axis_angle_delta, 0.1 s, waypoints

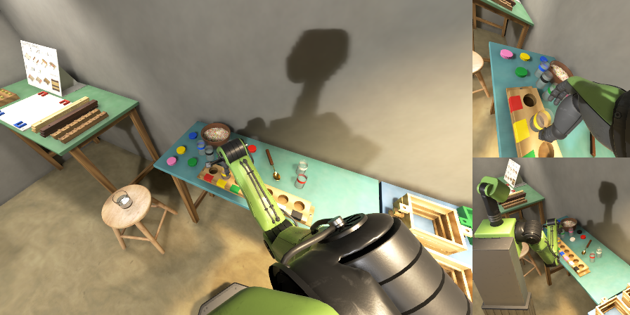R 554 -236 101, 0 -2 -100, 97 -24 1, 63, tips 15 7 125, 24 85 126, 6 85 126, -10 41 61. Base. Head -30 49. Camera 117 -39 702, 57 -33 -75, -50 -87 0

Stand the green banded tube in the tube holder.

position: 9.2 -2.5 1.6; rotation: 0.07 0.11 0.99 0.9; gripper: 6.7; thumb: 0.0 -0.1 0.0; index: 0.0 0.2 0.0; middle: 0.0 0.3 0.0; ring: 0.0 -0.1 0.5
base: 0.0 0.0 0.1
head: 0.7 0.1
